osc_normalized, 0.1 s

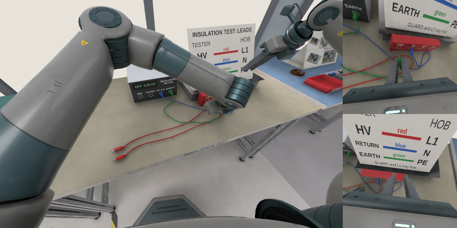R 627 -435 204, 55 11 -83, 20 -98 0, 30. L 524 -262 65, 60 -20 -77, 20 -90 39, 13. Base. Camera 134 -12 452, 68 -7 -73, -10 -99 0

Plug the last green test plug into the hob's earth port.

[0.000, 0.000, 0.000, 0.000, 0.000, 0.000, 0.54, 0.029, 0.005, -0.021, 0.000, 0.000, 0.000, 1.00, 0.000, 0.000, 0.000]
